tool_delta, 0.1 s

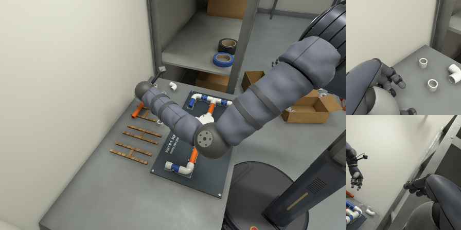R 466 549 735, -86 50 11, -50 -86 6, 96, tips 15 -12 123, 21 106 124, 4 106 125, -13 107 122, -28 104 102. L -93 613 692, 39 85 37, 70 -1 -71, 23, tips 15 -20 124, 15 -73 126, 7 -43 74, -10 -40 66, -22 -39 59. Camera 700, -1 73 68, 100 1 0

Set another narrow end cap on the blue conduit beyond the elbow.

R500500500500500500500t500500500i500500500m500500500r500500500l500500500 L534449523515507479501t500500500i500500500m500500500r500500499l501500499
